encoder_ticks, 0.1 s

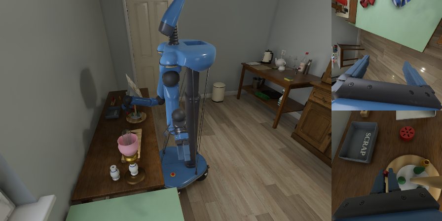R joints -21 6 106 -38 -107 -105, 491 -200 859, 23 -55 -80, -92 -38 0, 13. L joints 92 6 140 0 -103 99, 68 649 1030, -2 68 -74, 17 -72 -67, 94. Torso joints 645. Base. Camera 182 1246 1668, -5 -86 -50, -100 8 -5
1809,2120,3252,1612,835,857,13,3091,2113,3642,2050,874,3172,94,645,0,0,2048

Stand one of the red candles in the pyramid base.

1812,2119,3244,1615,841,860,8,3091,2113,3643,2050,874,3172,94,645,0,0,2048
